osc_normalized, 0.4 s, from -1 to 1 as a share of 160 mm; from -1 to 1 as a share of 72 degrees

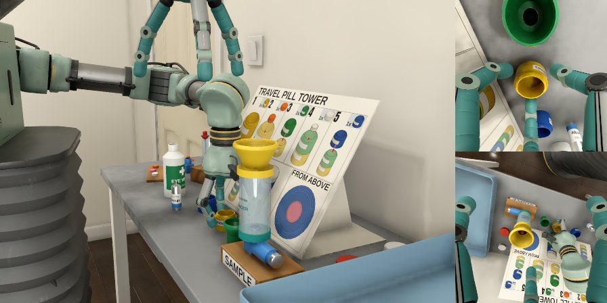R 402 -202 323, 0 0 -100, 0 100 0, 142, tips 0 -82 147, 71 41 147, -71 41 147. L 490 -3 25, 0 0 -100, -86 -50 0, 54, tips 0 35 147, 30 -17 146, -30 -17 146. Base. Camera 312 -784 340, 22 95 -22, 97 -23 0

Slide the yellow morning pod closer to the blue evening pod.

[0.000, 0.000, 0.000, 0.000, 0.000, 0.000, -1.00, 0.000, 0.000, 0.000, 0.000, 0.000, 0.000, 0.000, 0.000, 0.000, 0.001, -0.005, -0.002, 0.000, 0.000, 0.000, 0.39, 0.000, -0.039, -0.003, -0.026, 0.013, -0.002, 0.027, 0.014, -0.002, 0.000, 0.000, 0.000]
